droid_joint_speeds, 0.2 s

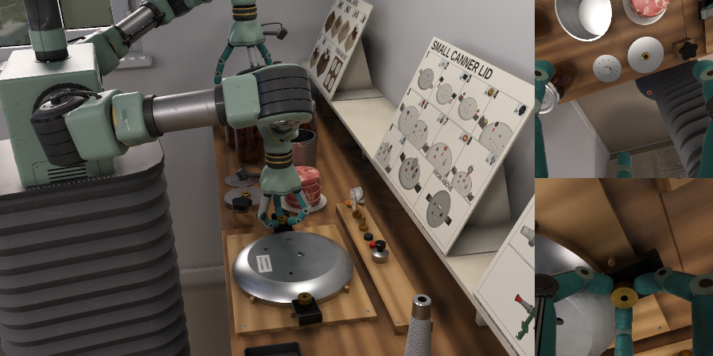R joints 101 24 -123 110 -109 70 -141, 448 -105 30, 0 0 -100, 91 41 0, 24, tips 0 -20 133, 17 10 133, -18 10 132. L joints 114 36 -91 103 -110 122 -64, 459 162 299, 0 0 -100, 0 -100 0, 142, tips 0 82 147, 71 -41 147, -71 -41 147. Torso joints 404. Base. Camera 129 -1177 673, 24 87 -43, 96 -29 -5

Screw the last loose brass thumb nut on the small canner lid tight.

[0.00, 0.00, 0.00, 0.00, 0.00, 0.00, 0.00, 0.87, 0.000, -0.001, -0.004, -0.008, -0.004, -0.011, 0.017, -0.009, -0.006, 0.00, 0.00, 0.00, 0.00, 0.00, 0.00, 0.00, 0.00, 0.000, 0.000, 0.000, 0.000, 0.000, 0.000, 0.000, 0.000, 0.000, 0.000, 0.000, 0.000, 0.00]
